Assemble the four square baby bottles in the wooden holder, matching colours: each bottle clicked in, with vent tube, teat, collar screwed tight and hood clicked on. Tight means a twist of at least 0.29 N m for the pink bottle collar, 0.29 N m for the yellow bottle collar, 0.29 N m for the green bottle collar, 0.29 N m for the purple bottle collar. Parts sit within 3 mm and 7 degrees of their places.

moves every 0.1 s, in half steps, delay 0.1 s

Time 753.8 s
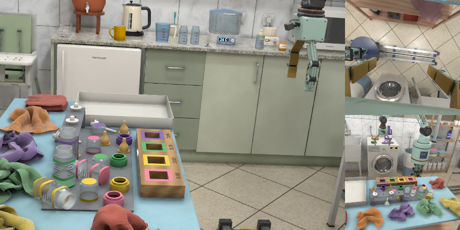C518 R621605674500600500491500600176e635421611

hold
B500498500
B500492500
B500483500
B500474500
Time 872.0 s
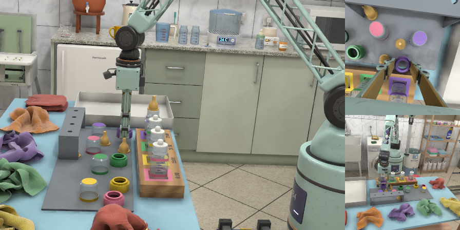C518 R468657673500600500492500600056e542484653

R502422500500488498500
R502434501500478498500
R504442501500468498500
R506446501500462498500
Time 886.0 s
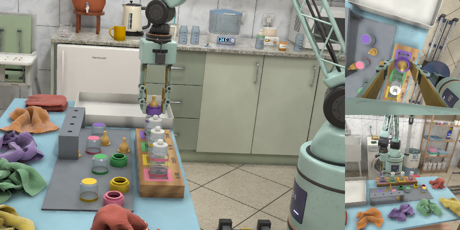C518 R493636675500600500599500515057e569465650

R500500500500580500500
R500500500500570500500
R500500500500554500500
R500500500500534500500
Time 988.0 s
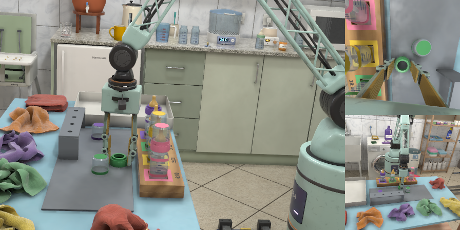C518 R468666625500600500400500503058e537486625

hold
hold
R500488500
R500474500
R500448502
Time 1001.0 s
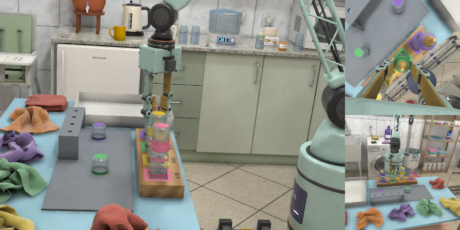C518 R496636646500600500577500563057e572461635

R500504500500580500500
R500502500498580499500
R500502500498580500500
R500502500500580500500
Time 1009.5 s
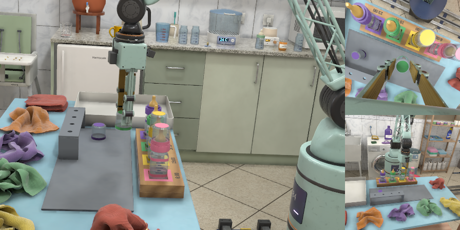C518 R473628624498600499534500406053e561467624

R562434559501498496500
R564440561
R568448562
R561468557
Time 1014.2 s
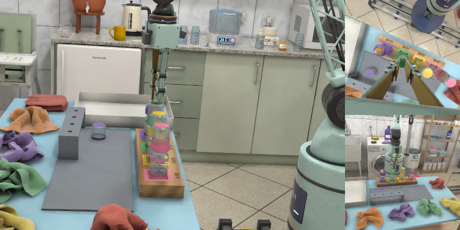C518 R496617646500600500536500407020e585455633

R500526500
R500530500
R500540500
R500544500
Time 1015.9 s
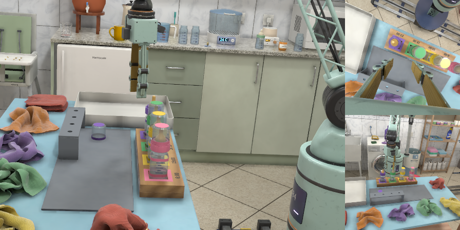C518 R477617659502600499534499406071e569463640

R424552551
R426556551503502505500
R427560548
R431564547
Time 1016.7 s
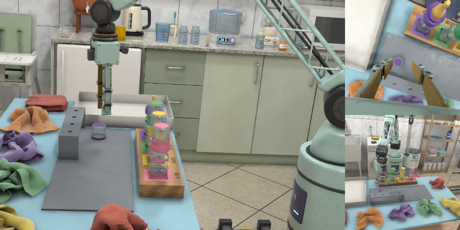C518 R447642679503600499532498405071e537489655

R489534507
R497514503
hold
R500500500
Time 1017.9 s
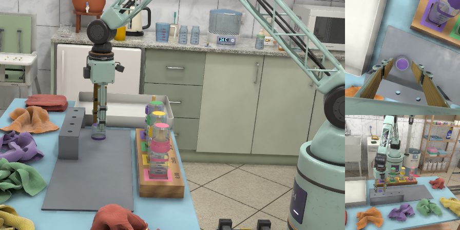C518 R444659682500600501531500405071e530498657

R500510500
R502504500
hold
R500500500500500500480
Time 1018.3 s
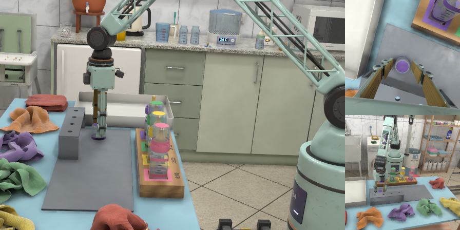C518 R444663682500600501531500405071e528499658

hold
hold
hold
hold
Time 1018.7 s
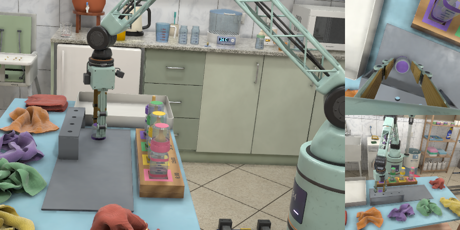C518 R444663682500600501531500405061e528499658

R500500500500500500496
hold
hold
R500488500
R502472500
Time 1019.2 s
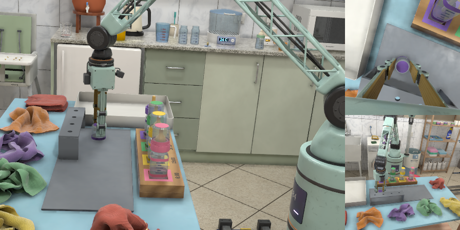C518 R444663682500600501531500405053e528499658

R514448497
R526430496
R540416495
R551414492500498498500
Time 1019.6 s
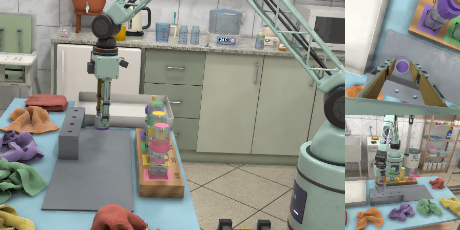C518 R447650681499600501531501405053e534492656

R562416491
R566418490499498496500
R570422491
R572424491499498494500
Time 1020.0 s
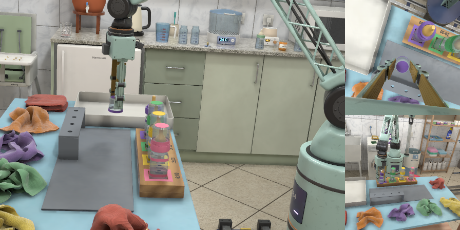C518 R461632679498600501533502406053e550477652

R574428490
R577432488499498494500
R582438489
R584446488499498496500
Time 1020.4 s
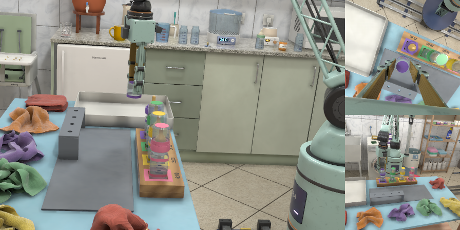C518 R477617677499600501534501406053e568465648

R576466490
R562490491
R538512495
R516520498
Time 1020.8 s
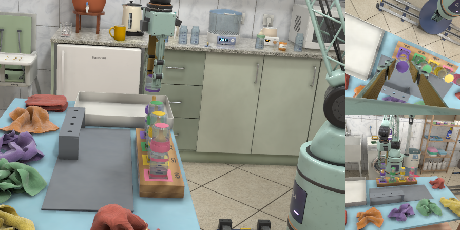C518 R492611675499600501535501406053e584457645

R504516499499500496500
hold
hold
R500510502
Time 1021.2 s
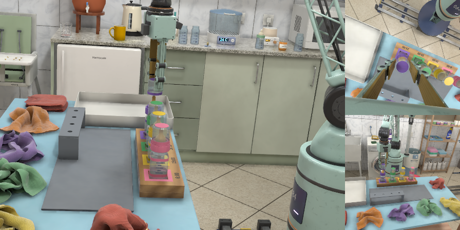C518 R494613674501600500535500406053e582458645

R499520502
R499536502
R500546500
R500544500
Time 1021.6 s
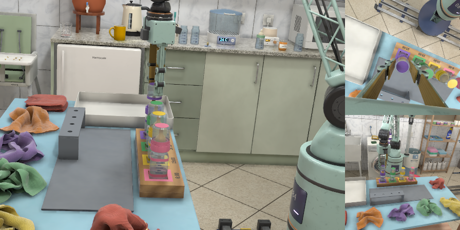C518 R493619675501600500535500406053e580459646

R500532500
R500522500
R500516500
R500508500
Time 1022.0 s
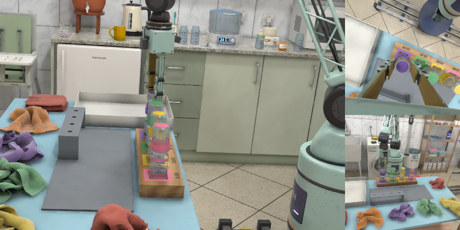C518 R493626675501600500535500406053e575461647

hold
hold
R500500500500500500514
hold
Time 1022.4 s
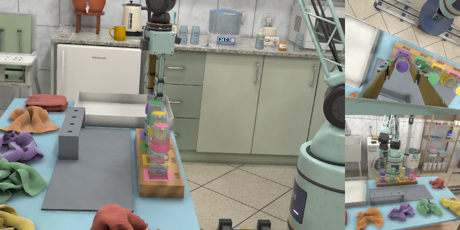C518 R493627675500600501535500406053e575461648

hold
hold
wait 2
R500492500
R500480500
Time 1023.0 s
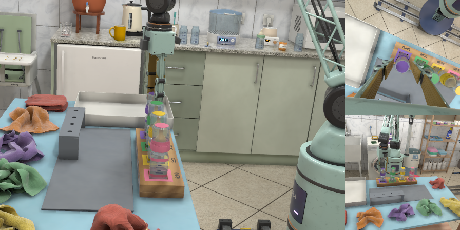C518 R493627675500600501535500406067e575461648

R500464500
R500456498498500500500
R500462498
R500476500
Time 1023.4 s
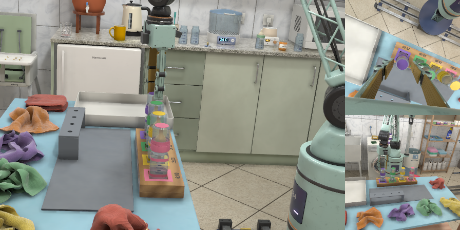C518 R493620674500600500535500406067e579459646

R500488500
hold
hold
R500502500500500500460
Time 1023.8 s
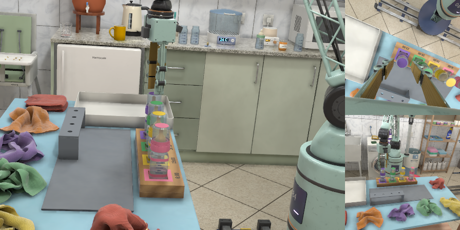C518 R493616674500600500535500406067e581458646

R500500500500500500460
R500500500500500500460
R498500500500500500466
hold
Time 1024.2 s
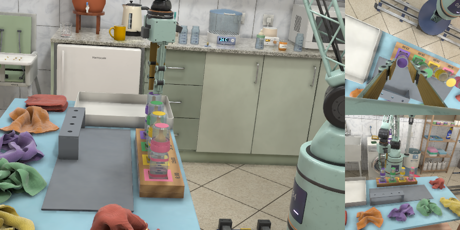C518 R493616675500600500535500406040e581458646

R500500500
hold
R500508500
R500518500
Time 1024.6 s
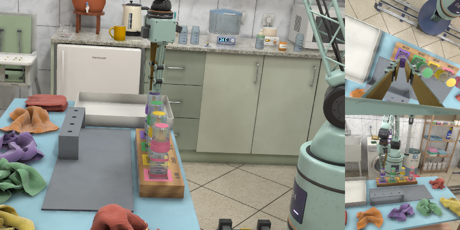C518 R493616675500600500535500406020e581458646

R500526500
R500528500
R500536500
R500544500
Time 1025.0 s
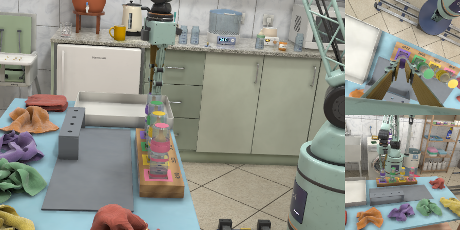C518 R493619675500600500535500406021e580459646

hold
R500544500500500500497
R500544500500500500496
R500544500500500500508
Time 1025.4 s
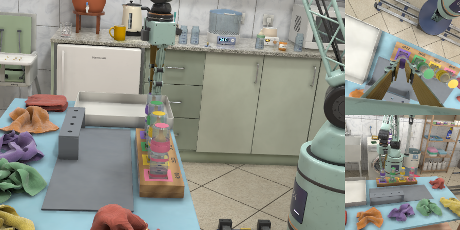C518 R493619675500600500535500406021e579459646

R500544500500500500490
R500544500500500500490
R500544500500500500490
hold
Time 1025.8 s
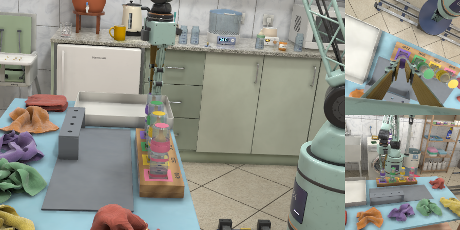C518 R493619675500600500535500406020e579459646

R500546500500500500505
R499544502500500500508
hold
hold
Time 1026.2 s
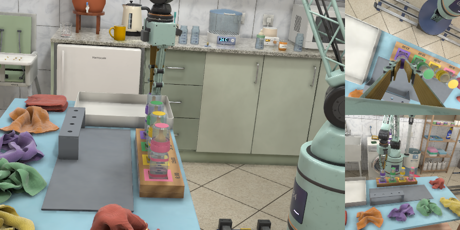C518 R493619674500600500535500406022e579459646

R500542502502500500497
hold
hold
R500530502500500500500
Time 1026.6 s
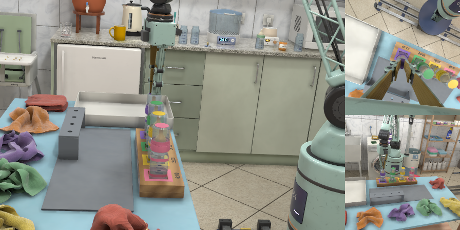C518 R493619674500600500535500406019e579459646

R499516502
R499486502
R495452503500500500540
R479426507500500502540
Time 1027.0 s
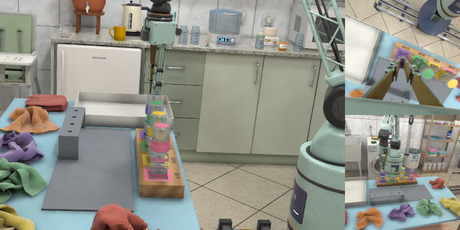C518 R493618674500600500535500406019e580459646

R460422514502500500540
R445438517501500498540
R442452516500500500540
R456468513500500500539
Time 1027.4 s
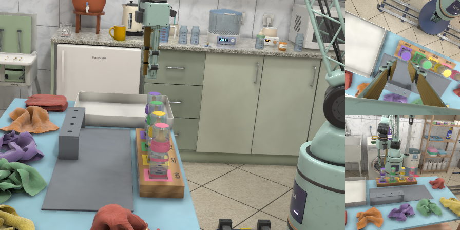C518 R486602677500600500535500406051e582458645

R473480508
R489490505
R496498501
hold
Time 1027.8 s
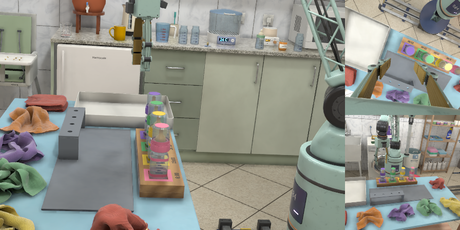C518 R479597679501600500535500406090e579459646

hold
hold
hold
hold
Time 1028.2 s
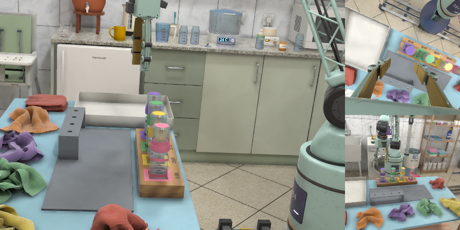C518 R479597679500600500535500406090e579459646

hold
hold
hold
hold
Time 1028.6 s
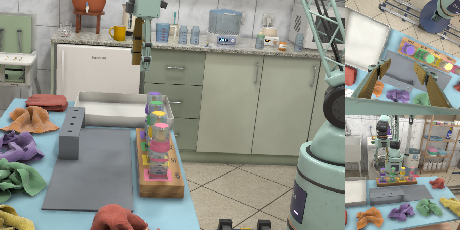C518 R479597679500600500535500406090e579459646

hold
